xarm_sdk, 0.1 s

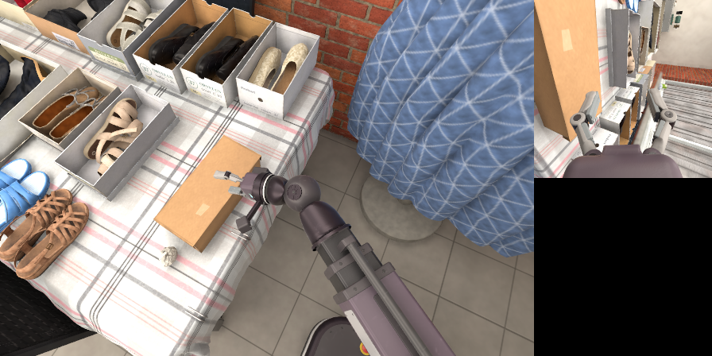R 316 618 244, -11 91 -40, -5 40 92, 55. Camera 100 374 883, 38 23 -90, 46 -89 -3
arm.set_servo_cartesian([316.4, 617.8, 243.6, 113.5, -0.1, -172.9])
arm.set_gripper_position(666)

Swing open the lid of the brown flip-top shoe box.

arm.set_servo_cartesian([317.3, 617.8, 218.5, 112.4, -0.1, -173.0])
